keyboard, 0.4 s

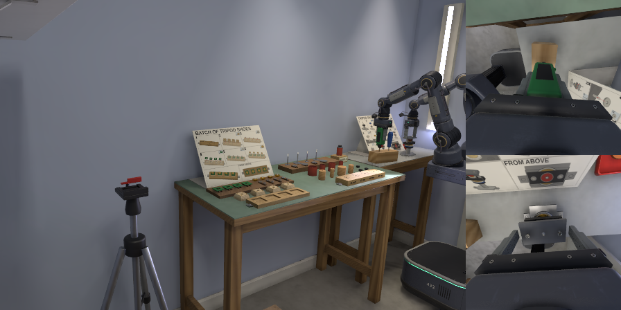R 1260 415 2429, 1 100 0, 81 0 58, 104. L 960 389 2206, 0 100 0, -40 0 92, 42. Base. Camera 548, 0 23 97, 100 -2 0

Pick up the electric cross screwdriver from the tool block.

R> d8 r34 w7 i1 q10 j5 L> d2 r63 w3 x12
